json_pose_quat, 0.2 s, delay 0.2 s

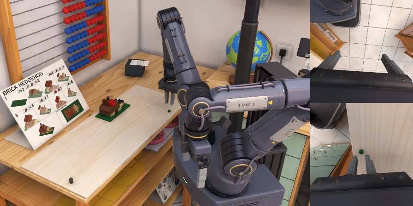R 45 -567 69, 0 0 -100, 72 -70 0, 20. L 241 269 338, 0 0 -100, 0 100 0, 110. Base. Camera 565 1016 1021, -23 -83 -50, -97 26 1
{"right": {"position": [0.045, -0.567, 0.069], "rotation": [0.002, -0.921, -0.389, 0.000], "gripper": 0.020}, "left": {"position": [0.241, 0.269, 0.338], "rotation": [0.001, 0.000, -1.000, 0.000], "gripper": 0.110}, "base": [0.000, 0.000, 0.000]}

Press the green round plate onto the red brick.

{"right": {"position": [0.045, -0.567, 0.061], "rotation": [0.001, -0.921, -0.389, 0.001]}, "left": {"position": [0.241, 0.270, 0.338]}}
